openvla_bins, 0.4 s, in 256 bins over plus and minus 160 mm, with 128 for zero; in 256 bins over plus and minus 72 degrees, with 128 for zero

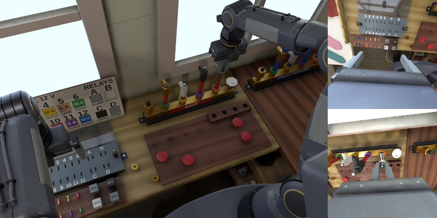R 204 -144 919, -1 53 85, 94 -29 19, 15. L -257 128 632, -1 53 85, 94 -29 19, 110. Base. Camera 884, 1 -53 -85

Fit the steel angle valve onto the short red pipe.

128 135 138 128 128 128 14 128 128 128 128 128 128 255 128 128 128
